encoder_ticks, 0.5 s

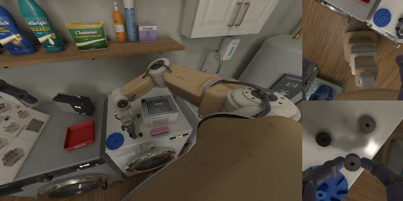R joints 83 19 -113 88 -65 -5 -19, 377 -186 48, -1 0 -100, -100 2 1, 19, tips 0 -18 145, 0 17 146. L joints 156 -10 -146 73 -33 80 -87, 398 96 486, 0 0 -100, 0 -100 0, 126, tips 0 75 146, 0 -74 147. Torso joints 624. Base. Head -45 44. Camera 75 -59 648, 51 -51 -70, -71 -71 0
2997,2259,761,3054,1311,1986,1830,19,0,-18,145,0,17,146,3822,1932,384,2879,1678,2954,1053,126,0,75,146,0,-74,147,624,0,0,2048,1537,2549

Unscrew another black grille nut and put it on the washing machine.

2946,2238,743,2992,1354,1960,1806,4,0,-5,140,0,-4,137,3821,1932,384,2878,1678,2955,1053,126,0,75,146,0,-74,147,625,0,0,2048,1537,2549
